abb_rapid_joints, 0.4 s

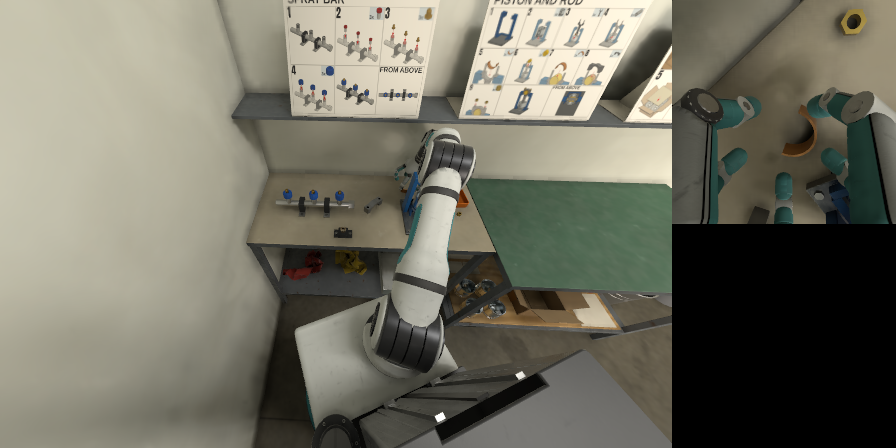R joints 39 58 61 12 53 158, 656 -426 48, 22 4 -97, -90 40 -19, 76, tips 0 -46 147, 44 -14 147, 27 37 146, -27 37 147, -44 -14 147. Torso joints 613. Base. Camera 13 159 772, 57 -20 -80, -33 -94 0
MoveAbsJ [39.0,57.9,60.9,12.5,53.3,157.8], vmax, fine, tool0;
g_MoveTo 75.9;
Set_thumb [0.0,-45.8,146.6];
Set_index [43.7,-13.8,147.1];
Set_middle [26.9,37.3,146.5];
Set_ring [-27.3,37.1,146.7];
Set_little [-43.7,-13.9,146.7];
Set_torso [612.9];
Set_base [0.0,0.0,0.0];

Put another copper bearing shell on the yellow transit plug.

MoveAbsJ [38.8,60.2,59.6,12.9,52.3,156.8], vmax, fine, tool0;
g_MoveTo 76.1;
Set_thumb [0.0,-45.7,146.6];
Set_index [43.8,-13.8,147.0];
Set_middle [27.2,37.7,146.5];
Set_ring [-27.2,36.9,146.7];
Set_little [-43.8,-13.9,146.7];
Set_base [-0.1,0.2,0.0];
